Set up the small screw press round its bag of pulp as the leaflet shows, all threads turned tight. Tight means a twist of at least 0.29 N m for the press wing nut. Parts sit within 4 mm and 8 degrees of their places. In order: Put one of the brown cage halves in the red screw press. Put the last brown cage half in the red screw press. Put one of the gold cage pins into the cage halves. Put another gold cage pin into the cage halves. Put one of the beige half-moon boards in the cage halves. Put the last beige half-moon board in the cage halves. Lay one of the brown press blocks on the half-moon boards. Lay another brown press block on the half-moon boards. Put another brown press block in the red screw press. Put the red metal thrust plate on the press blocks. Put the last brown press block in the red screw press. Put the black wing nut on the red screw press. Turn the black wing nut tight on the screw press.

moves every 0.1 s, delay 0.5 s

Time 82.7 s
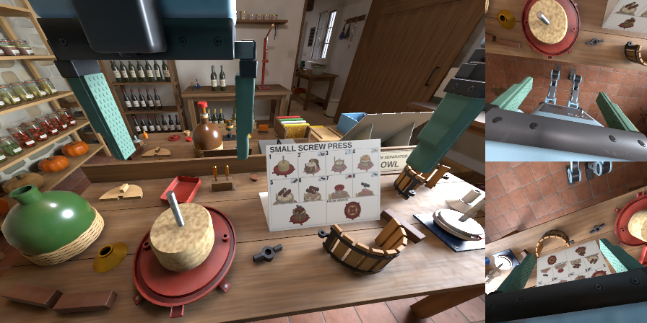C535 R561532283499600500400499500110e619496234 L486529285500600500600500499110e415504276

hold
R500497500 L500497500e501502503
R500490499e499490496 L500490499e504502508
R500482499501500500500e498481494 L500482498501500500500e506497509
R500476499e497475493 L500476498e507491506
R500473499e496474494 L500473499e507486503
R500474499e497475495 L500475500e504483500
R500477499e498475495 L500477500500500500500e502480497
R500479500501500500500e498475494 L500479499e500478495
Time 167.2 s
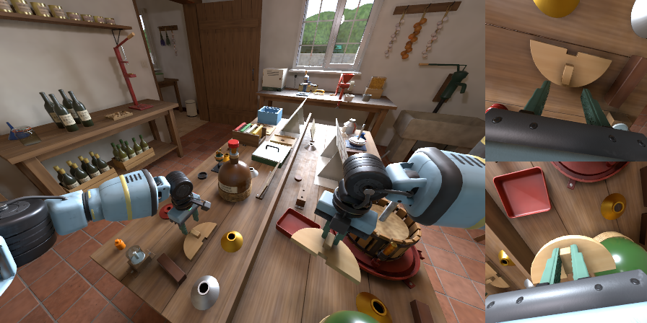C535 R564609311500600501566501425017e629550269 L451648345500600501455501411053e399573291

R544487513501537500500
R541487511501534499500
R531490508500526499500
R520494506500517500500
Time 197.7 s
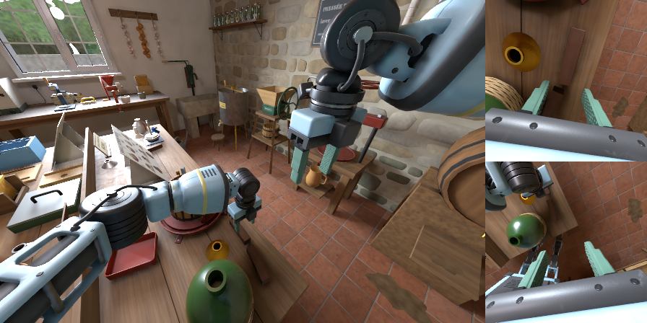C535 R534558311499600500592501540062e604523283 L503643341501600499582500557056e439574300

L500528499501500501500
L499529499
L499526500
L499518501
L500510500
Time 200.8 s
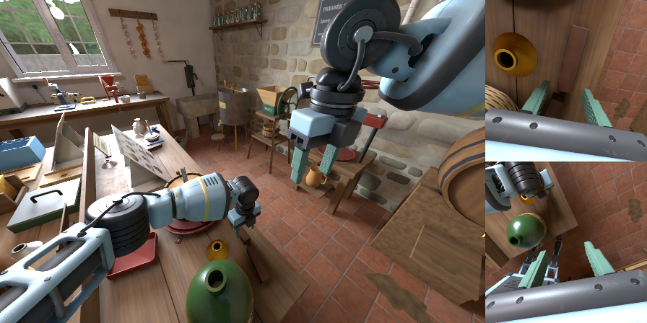C535 R534558311499600500592501540062e604523283 L503648341501600500583499556056e439576300

hold
hold
L499506500
L499513500
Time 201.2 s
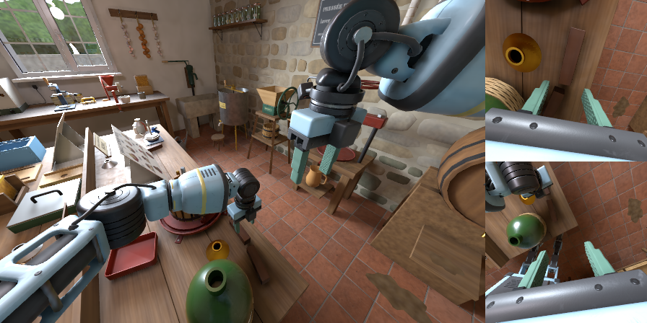C535 R534558311499600500592501540062e604523283 L503643341500600500583499556056e438574300

L500522500
L500528501
L500530500
L500526500
L500518500
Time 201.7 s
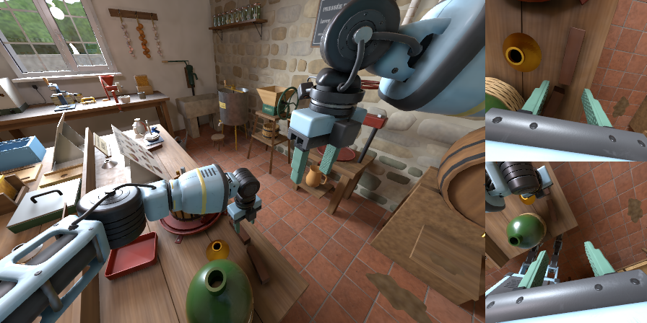C535 R534558311499600500592501540062e604523283 L503644341500600500582499557056e439575300

L500510500500499501500
L500505500
L500501500500500500500
hold
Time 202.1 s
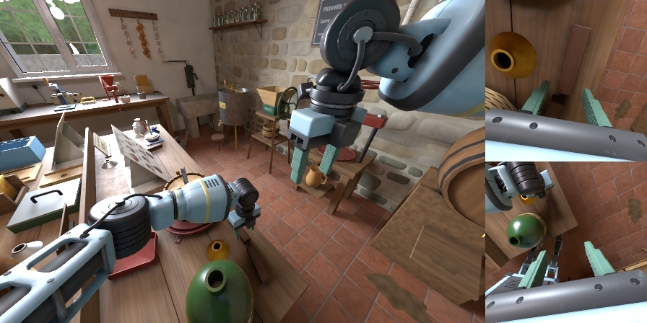C535 R534558311499600500592501540062e604523283 L503656341500600500583500557056e442582298

L500500500500500500460
L500500500500500500460
L500500500500500500460
L500500500500500500461
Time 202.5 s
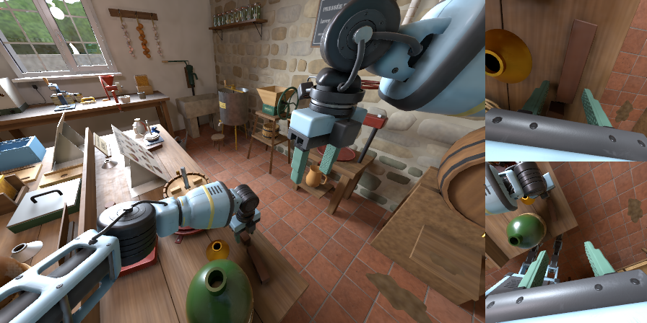C535 R534558311499600500592501540062e604523283 L503660341500600500582500557056e443583298

hold
hold
hold
hold
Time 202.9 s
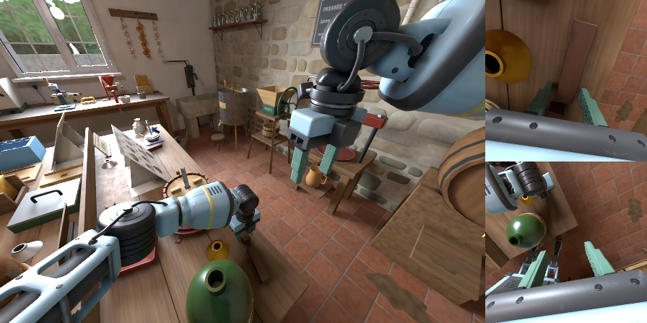C535 R534558311499600500592501540062e604523283 L503660341500600500582500557032e443583298

L500500500500500500527
hold
hold
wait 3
L500497500
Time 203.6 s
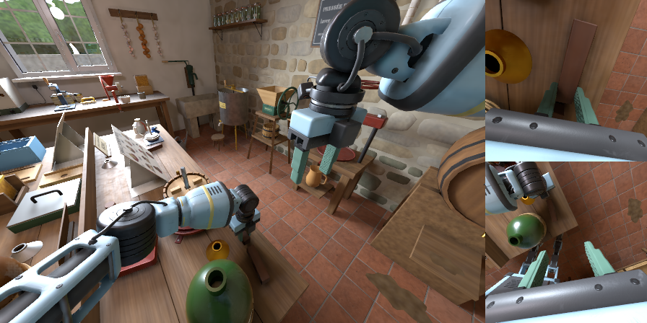C535 R534558311499600500592501540062e604523283 L503660341500600500582500557042e443583298

L500493500
L500486501e496489504
L500478500e494485505
L500473500e493485504
L500471500e493485504
